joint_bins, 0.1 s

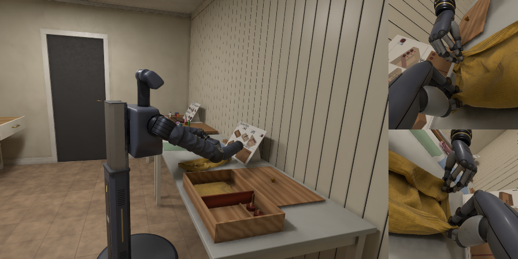R joints 59 17 -54 51 101 -48 -74, 702 -29 47, 29 31 -91, 20 90 38, 0, tips 11 36 124, 20 48 125, 3 50 127, -12 47 122, -28 49 110. L joints 65 26 -70 52 123 -46 -83, 701 94 47, 29 -30 -91, -21 91 -37, 0, tips 14 -36 125, 23 -51 126, 4 -51 126, -12 -47 121, -27 -48 109. Torso joints 662. Base. Camera -450 -1250 605, 55 81 -21, 83 -56 4

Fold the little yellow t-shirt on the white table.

129 124 129 120 129 126 123 0 128 128 128 128 128 128 128 128 128 128 128 128 128 128 128 128 124 129 121 128 126 124 0 128 128 128 128 128 128 128 128 128 128 128 128 128 128 128 128 128 128 128
